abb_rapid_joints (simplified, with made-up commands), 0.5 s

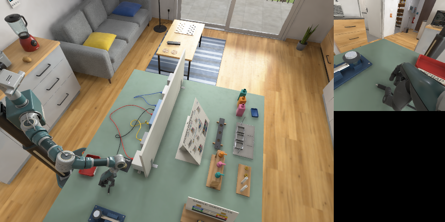R joints 81 69 -113 60 -93 105 24, 334 -617 880, -19 -46 -87, -92 39 0, 9, tips 17 30 106, 18 64 107, 6 43 74, -10 40 66, -21 39 60. Torso joints 722. Base. Camera 522 -1166 2289, 27 54 -80, 89 -46 -1
MoveAbsJ [81.3,69.0,-113.1,60.3,-92.7,104.7,23.8], v10, fine, tool0;
g_MoveTo 9.4;
Set_thumb [17.3,29.5,106.2];
Set_index [17.6,64.4,107.5];
Set_middle [6.5,43.5,73.7];
Set_ring [-9.7,40.3,65.8];
Set_little [-21.1,39.0,59.6];
Set_torso [722.0];
Set_base [0.0,0.0,0.0];

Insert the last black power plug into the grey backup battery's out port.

MoveAbsJ [75.9,66.3,-113.4,53.5,-91.6,99.4,20.4], v80, fine, tool0;
g_MoveTo 9.8;
Set_thumb [17.2,29.2,106.1];
Set_index [17.5,64.1,107.4];
Set_middle [6.5,43.9,73.4];
Set_ring [-9.8,40.4,65.5];
Set_little [-20.9,38.9,59.6];
Set_base [0.2,0.2,0.0];
